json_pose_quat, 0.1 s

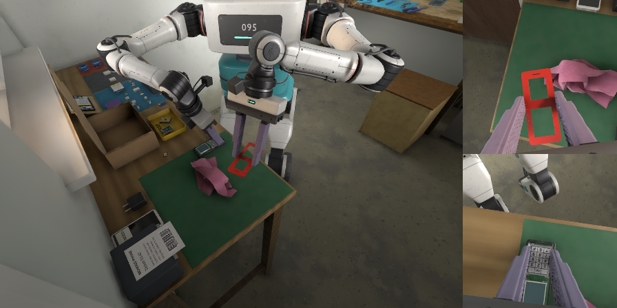R 393 -75 26, -27 23 -94, 64 77 0, 30. L 544 62 128, 32 -12 -94, -34 -94 0, 47. Base. Camera 934 148 584, -64 -20 -74, -23 97 -7
{"right": {"position": [0.393, -0.075, 0.026], "rotation": [0.168, -0.334, -0.925, -0.061], "gripper": 0.030}, "left": {"position": [0.544, 0.062, 0.128], "rotation": [0.032, 0.970, -0.170, 0.172], "gripper": 0.047}, "base": [0.000, 0.000, 0.000]}

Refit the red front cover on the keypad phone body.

{"right": {"position": [0.393, -0.075, 0.025], "gripper": 0.040}, "left": {"gripper": 0.039}}
